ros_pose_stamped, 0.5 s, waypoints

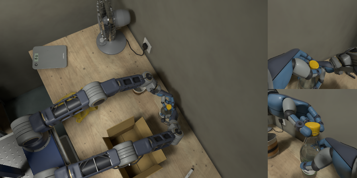R 919 -58 1020, -16 68 -72, 97 25 2, 52, tips 13 8 105, 17 72 108, 3 73 105, -10 71 102. L 917 -66 1108, -22 -86 -45, -97 24 0, 11, tips 13 -22 104, 13 -54 105, 5 -37 60, -9 -34 54. Camera 422 -279 2505, 25 27 -93, 87 -48 9
right_pose: {position: {x: 0.9195, y: -0.0585, z: 1.0200}, orientation: {x: -0.567, y: -0.733, z: -0.236, w: 0.292}}
right_gripper: {position: 0.0523}
right_thumb: {thumb_x: 0.0135, thumb_y: 0.0077, thumb_z: 0.1050}
right_index: {index_x: 0.0173, index_y: 0.0721, index_z: 0.1076}
right_middle: {middle_x: 0.0029, middle_y: 0.0730, middle_z: 0.1050}
right_ring: {ring_x: -0.0105, ring_y: 0.0714, ring_z: 0.1023}
left_pose: {position: {x: 0.9167, y: -0.0663, z: 1.1084}, orientation: {x: 0.525, y: -0.672, z: 0.321, w: 0.412}}
left_gripper: {position: 0.0109}
left_thumb: {thumb_x: 0.0133, thumb_y: -0.0223, thumb_z: 0.1041}
left_index: {index_x: 0.0128, index_y: -0.0544, index_z: 0.1047}
left_middle: {middle_x: 0.0054, middle_y: -0.0373, middle_z: 0.0596}
left_ring: {ring_x: -0.0087, ring_y: -0.0339, ring_z: 0.0538}

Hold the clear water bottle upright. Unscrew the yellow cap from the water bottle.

right_pose: {position: {x: 0.9198, y: -0.0592, z: 1.0214}, orientation: {x: -0.568, y: -0.733, z: -0.237, w: 0.290}}
right_gripper: {position: 0.0373}
right_thumb: {thumb_x: 0.0162, thumb_y: 0.0535, thumb_z: 0.0900}
right_index: {index_x: 0.0171, index_y: 0.0535, index_z: 0.1064}
right_middle: {middle_x: 0.0039, middle_y: 0.0539, middle_z: 0.1010}
right_ring: {ring_x: -0.0105, ring_y: 0.0655, ring_z: 0.1013}
left_pose: {position: {x: 0.9186, y: -0.0670, z: 1.1097}, orientation: {x: 0.601, y: -0.605, z: 0.369, w: 0.369}}
left_gripper: {position: 0.0004}
left_thumb: {thumb_x: 0.0185, thumb_y: -0.0657, thumb_z: 0.0790}
left_index: {index_x: 0.0207, index_y: -0.0163, index_z: 0.0793}
left_middle: {middle_x: 0.0054, middle_y: -0.0387, middle_z: 0.0554}
left_ring: {ring_x: -0.0087, ring_y: -0.0339, ring_z: 0.0501}
